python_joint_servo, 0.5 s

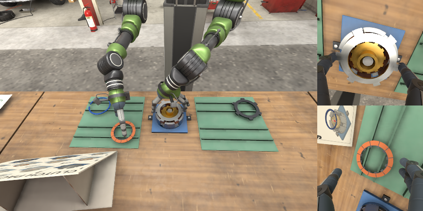R joints 0 2 84 37 -38 124, 600 -175 72, 32 3 -95, -79 -54 -29, 120, tips 0 -69 146, 12 68 147, -12 68 147. L joints -21 5 85 33 -66 121, 491 3 64, 1 0 -100, 30 -95 1, 126, tips 0 67 146, 12 -72 145, -12 -90 137. Torso joints 818. Base. Camera 885 67 588, -60 -16 -78, -21 98 -4
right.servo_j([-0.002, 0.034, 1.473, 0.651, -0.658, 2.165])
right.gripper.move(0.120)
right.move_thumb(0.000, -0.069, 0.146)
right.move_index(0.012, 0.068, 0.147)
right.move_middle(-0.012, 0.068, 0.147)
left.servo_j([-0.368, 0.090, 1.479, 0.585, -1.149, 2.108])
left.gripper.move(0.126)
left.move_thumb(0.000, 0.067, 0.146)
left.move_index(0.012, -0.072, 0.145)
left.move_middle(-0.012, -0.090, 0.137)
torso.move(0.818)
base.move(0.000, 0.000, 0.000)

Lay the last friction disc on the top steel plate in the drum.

right.servo_j([-0.009, 0.125, 1.376, 0.542, -0.764, 2.291])
right.move_index(0.012, 0.067, 0.147)
right.move_middle(-0.012, 0.068, 0.146)
left.servo_j([-0.353, 0.098, 1.446, 0.608, -1.148, 2.076])
left.gripper.move(0.116)
left.move_thumb(0.000, 0.049, 0.150)
left.move_index(0.012, -0.044, 0.150)
